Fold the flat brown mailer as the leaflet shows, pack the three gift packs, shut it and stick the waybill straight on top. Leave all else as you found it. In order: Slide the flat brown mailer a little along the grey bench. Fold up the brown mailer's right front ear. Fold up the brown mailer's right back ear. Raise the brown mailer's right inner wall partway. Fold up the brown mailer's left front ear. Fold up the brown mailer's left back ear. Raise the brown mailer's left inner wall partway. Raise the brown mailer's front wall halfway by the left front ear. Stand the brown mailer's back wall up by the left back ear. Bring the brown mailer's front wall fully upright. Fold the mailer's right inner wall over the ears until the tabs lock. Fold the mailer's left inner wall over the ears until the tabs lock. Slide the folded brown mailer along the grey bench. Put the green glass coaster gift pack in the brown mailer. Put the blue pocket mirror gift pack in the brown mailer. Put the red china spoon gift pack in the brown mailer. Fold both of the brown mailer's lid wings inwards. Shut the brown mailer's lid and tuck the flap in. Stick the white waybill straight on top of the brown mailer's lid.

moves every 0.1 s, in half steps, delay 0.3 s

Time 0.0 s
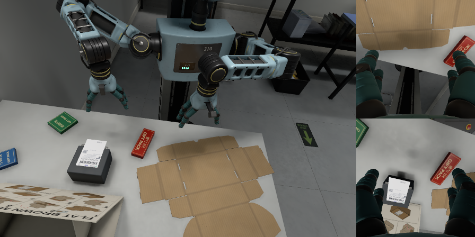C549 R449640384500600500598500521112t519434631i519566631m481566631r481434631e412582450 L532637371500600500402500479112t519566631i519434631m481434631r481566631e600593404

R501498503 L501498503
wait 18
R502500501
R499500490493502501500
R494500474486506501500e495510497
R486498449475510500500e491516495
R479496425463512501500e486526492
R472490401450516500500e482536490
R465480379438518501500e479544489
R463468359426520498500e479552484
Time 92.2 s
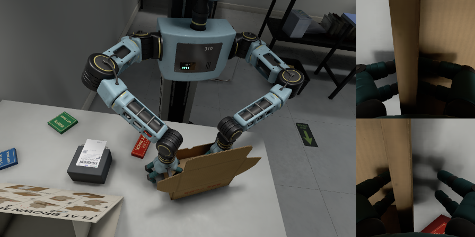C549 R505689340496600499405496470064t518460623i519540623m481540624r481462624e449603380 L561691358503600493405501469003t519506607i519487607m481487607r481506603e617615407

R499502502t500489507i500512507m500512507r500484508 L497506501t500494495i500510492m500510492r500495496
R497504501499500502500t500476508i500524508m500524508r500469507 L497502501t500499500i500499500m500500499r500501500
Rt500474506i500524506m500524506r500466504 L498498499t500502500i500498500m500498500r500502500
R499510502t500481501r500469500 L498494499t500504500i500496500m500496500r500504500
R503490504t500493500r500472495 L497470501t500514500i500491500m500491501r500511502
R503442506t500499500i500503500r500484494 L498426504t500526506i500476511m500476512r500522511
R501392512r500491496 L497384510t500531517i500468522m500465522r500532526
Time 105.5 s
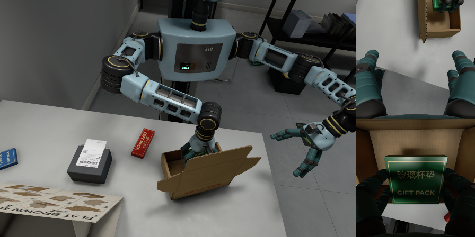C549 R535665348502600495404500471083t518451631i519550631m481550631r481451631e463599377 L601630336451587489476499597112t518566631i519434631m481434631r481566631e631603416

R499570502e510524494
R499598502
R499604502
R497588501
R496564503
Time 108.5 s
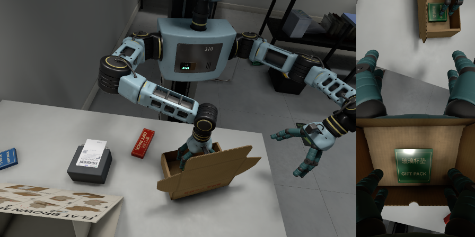C549 R530664349502600494404500470101t518441631i519558631m481558631r481442631e457598379 L601630336451586489476499597112t518566631i519434631m481434631r481566631e631603416

R334466504502494501500
R332476495
R331484488501494503500
R331492481501494503500
R332502475501492503500
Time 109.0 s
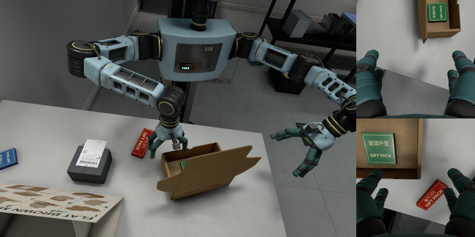C549 R500654350503600494405501468101t518441631i519558631m481558631r481442631e432597391 L600630336451587489476499597112t518566631i519434631m481434631r481566631e631603416

R334510467501492503500
R336518463501492503500
R334524462501492503500
R334528467501492503500
R332528475499490502500
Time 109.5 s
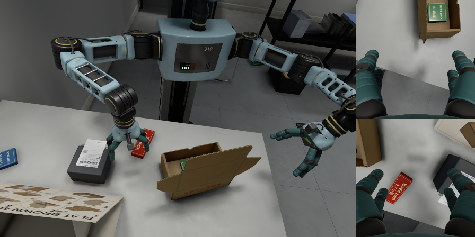C549 R467654344503600495407501463101t518441631i519558631m481558631r481442631e416605405 L600630336451587489476499597112t518566631i519434631m481434631r481566631e631603416

R330528483499492502500
R330524494499492502500
R330524508498492504500
R332524521
R333524532500494504500
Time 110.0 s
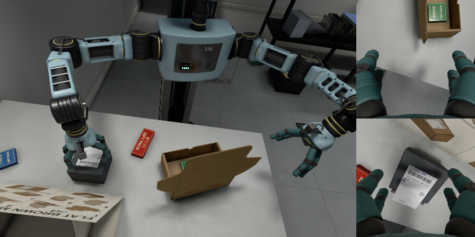C549 R437659338504600495409502458101t518441631i519558631m481558631r481442631e411609413 L600630336451587489476499597112t518566631i519434631m481434631r481566631e631603416

R335526545
R341528555501496503500
R349530561
R355532567
R360534570e492516527 Le497500496
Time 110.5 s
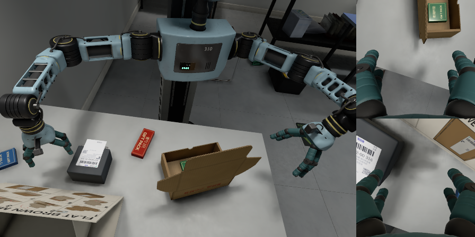C549 R401664344504600495411501454101t518441631i519558631m481558631r481442631e407613423 L600630336451587489476499597112t518566631i519434631m481434631r481566631e631603416

R370534568
R408526552
R448514533
hold
hold
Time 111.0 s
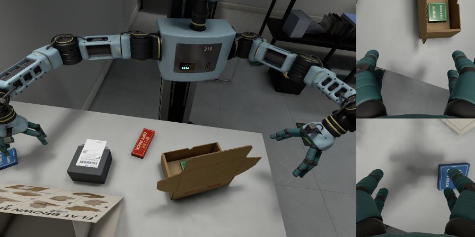C549 R375671356504600495412501453101t518441631i519558631m481558631r481442631e405616428 L600630336451587489476499597112t518566631i519434631m481434631r481566631e630603416

hold
hold
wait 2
R504498502
hold
hold
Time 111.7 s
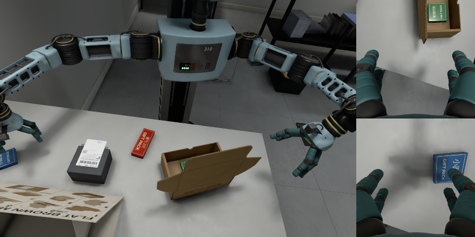C549 R372671358503600495412500453101t518441631i519558631m481558631r481442631e405616429 L600630336451587489476499597112t518566631i519434631m481434631r481566631e630603416

hold
B500499500
B498491504
B496478509
B493464514
B492457516
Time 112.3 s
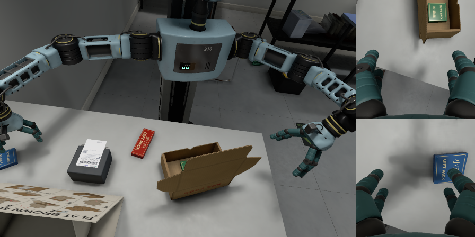C549 R372671357502600495412500453101t518441631i519558631m481558631r481442631e404616428 L600631336451586489476498597112t518566631i519434631m481434631r481566631e629603416

B492459516
B494468513
B497482507
hold
hold
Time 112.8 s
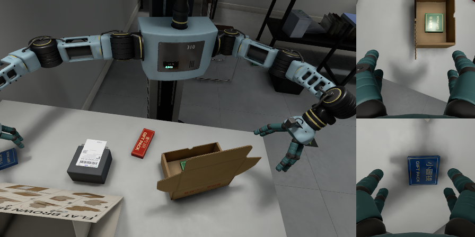C549 R356673348504600496414501448101t518441631i519558631m481558631r481442631e386616421 L585630340452587487471499596112t518566631i519434631m481434631r481566631e612603421

hold
hold
hold
R499500502
hold
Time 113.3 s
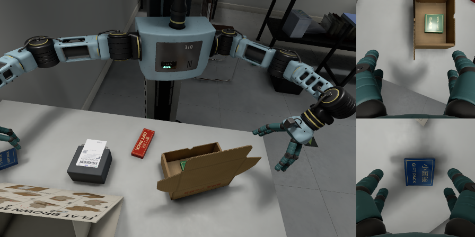C549 R357671347503600496415500448101t518441631i519558631m481558631r481442631e385616420 L586630340452587486470499595112t518566631i519434631m481434631r481566631e611603421

hold
hold
hold
R499504502t500501500i500499500m500499500
R495528504t500505500i500495500m500495500r500504500
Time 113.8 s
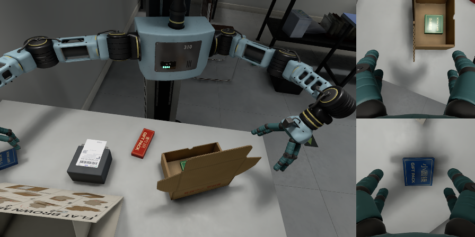C549 R357671347503600496415500448101t518441631i519558631m481558631r481442631e385616421 L586630340452587486470499595112t518566631i519434631m481434631r481566631e611603421

R490554506500498500500
R490568506t500505500i500495500
R494566503t500505500i500495500m500496500r500504500
R498556504t500505500i500495500m500496500r500504500
R500546504t500505500i500495500m500496500r500504500
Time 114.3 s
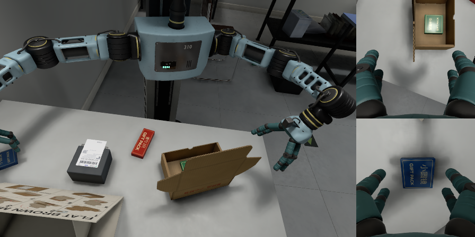C549 R356678348503600496415501447092t518446631i519554631m481554631r481446631e386616419 L586630340452587486470499596112t518566631i519434631m481434631r481566631e611603421

R501530503t500505500i500495500m500496500r500504500
Rt500505500i500495500m500495500r500504500
Rt500505500i500495500r500504500
Rt500505500i500495500m500495500r500504500
Rt500505500i500495500m500495500r500504500
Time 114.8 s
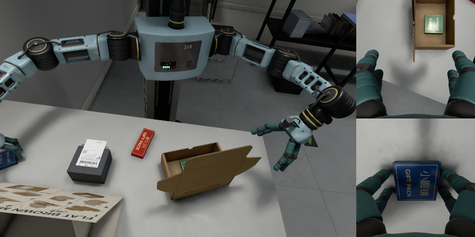C549 R355687348503600496415501447078t518454631i519547631m481549631r481451631e386616418 L586630340452587486470499596112t518566631i519434631m481434631r481566631e611603421

Rt500505500i500495500m500495500r500504500
Rt501500500i500499500m500495500r500504500
Rt500499500i500501500m500501500r500504500
Rm500501500r500504500
Rr500504500
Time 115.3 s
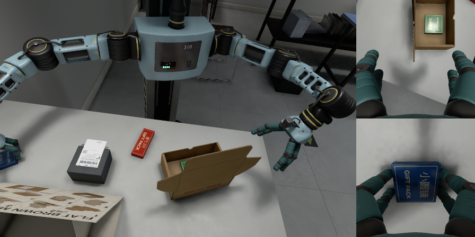C549 R355688348503600496415500447070t519458631i519544631m481544631r481456631e386616418 L586630340452587486470499596112t518566631i519434631m481434631r481566631e611603421

Rt500503500i500495500m500495500
Rt500507500i500489500m500489500r500508500
Rt500510499i500484499m500483499r500514499
R504492502m500485499 Lt500494500i500506500m500506500r500494500
R511466501 Lt500488500i500512500m500512500r500488500
R523436499 Lt500488500i500512500m500512500
R562420490 Lt500489500i500511500m500511500r500489500
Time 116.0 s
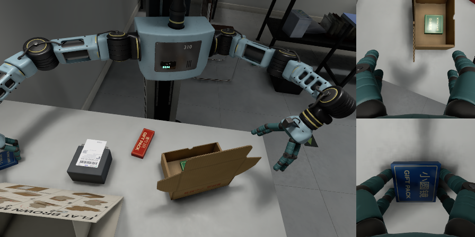C549 R355688348503600496415500447067t519459631i519542631m481542631r481459631e386616418 L586630340452587486470499596112t518565631i519435631m481435631r481565631e611603421

R603416483500502500500 Lt500489500i500511500m500511500r500489500
R634422479500504500500 Lt500488500i500511500m500512500r500489500
R649428476500506500500 Lt500489500i500511500m500511500r500489500
R658434476500506500500 Lt500489500i500511500m500511500r500489500
R662438478500506500500 Lt500488500i500511500m500511500r500489500
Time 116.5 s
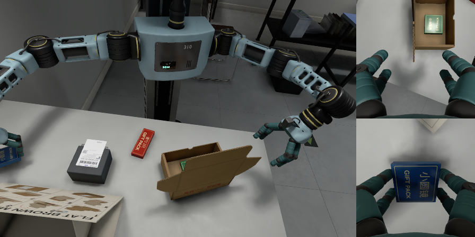C549 R368674345503600495415500448067t519459631i519542631m481542631r481459631e385616422 L586630340452587486470499596078t519546631i519452631m481452631r481548632e611603421

R665442480500506500500 Lt500488500i500511500m500512500r500489500
R668446484501506498500 Lt500490500i500512500m500512500r500489500
R669450487501506498500 Lt500495500i500511500m500510500r500489500
R669454491501508498500 Lt500497500i500505500m500505500r500495500
R671456495501508498500e530470432 Lt500498499i500502499r500498499e496498498
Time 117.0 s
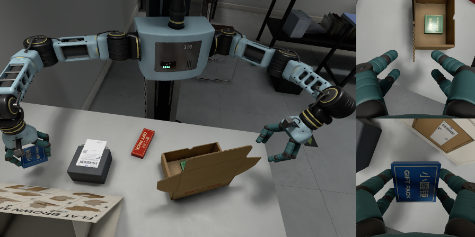C549 R400662340501600495412499452067t519459631i519542631m481542631r481459631e386614418 L586630340452587486470499596046t519529631i519467632m481468631r481533632e611603421

R672460498499508497500e537466427 Lt500493498i500508498m500508498r500493498
R672464502499508497500e545458425 Lt500499500i500502500m500502500r500498500
R673468507501508498500 Li500501500m500501500
R674472510501508498500
R675478513501508498500
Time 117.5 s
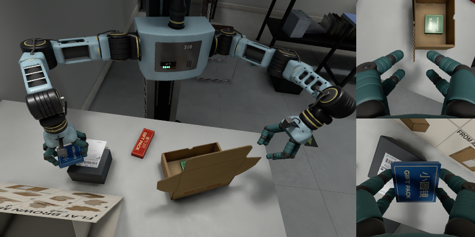C549 R433654338501600495410499457067t519459631i519542631m481542631r481459631e392609405 L586630340452587486470499595030t519523630i519476631m481476631r481525631e611603421

R675484517501510498500
R675492522501510498500e593464421
R675498526499510497500e604464425
R675504529499510497500e613470429
R674512531499508497500e621476436
